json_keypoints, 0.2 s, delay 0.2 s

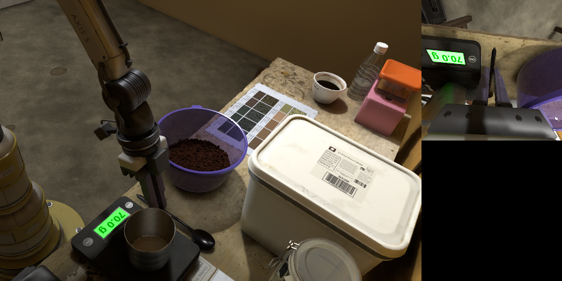R 559 50 15, 29 0 -96, -1 100 0, 10. Camera 792 -254 558, -32 65 -68, 82 55 14
{"arm": {"points": [524.3, 50.1, 129.4, 559.5, 35.5, 14.6, 559.2, 65.2, 14.6]}}

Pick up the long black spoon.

{"arm": {"points": [524.0, 50.3, 133.3, 559.1, 40.6, 18.6, 558.9, 60.6, 18.5]}}
